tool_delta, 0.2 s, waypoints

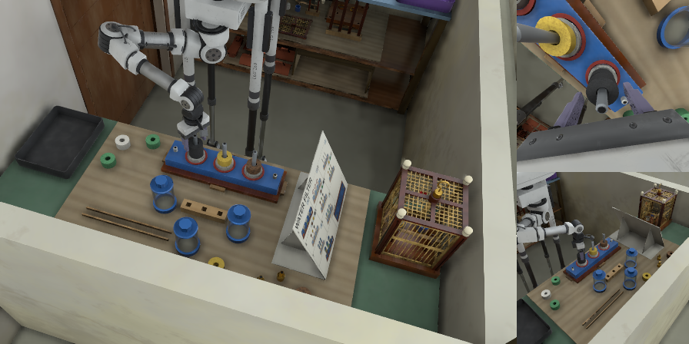R -148 1293 1091, 1 100 0, -72 0 -69, 72. Base. Camera 1446, 5 80 60, 100 -7 0

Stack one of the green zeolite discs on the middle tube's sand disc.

R478511471500500494506
